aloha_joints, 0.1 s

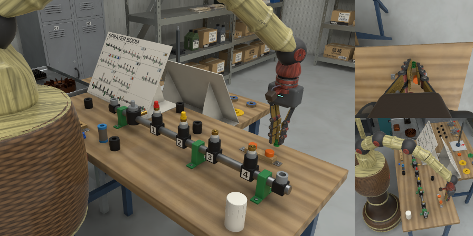R joints 17 55 25 49 0 50 -29, 761 -224 54, 0 0 -100, 22 -98 0, 11. Torso joints 316. Base. Camera -4 -799 558, 50 75 -43, 83 -55 0
[0.298, 0.967, 0.441, 0.854, -0.001, 0.873, -0.515, 0.08, 0.316, 0.000, 0.000, 0.000]

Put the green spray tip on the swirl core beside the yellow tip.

[0.304, 0.855, 0.484, 0.951, -0.001, 0.850, -0.521, 0.00, 0.316, 0.000, 0.000, 0.000]
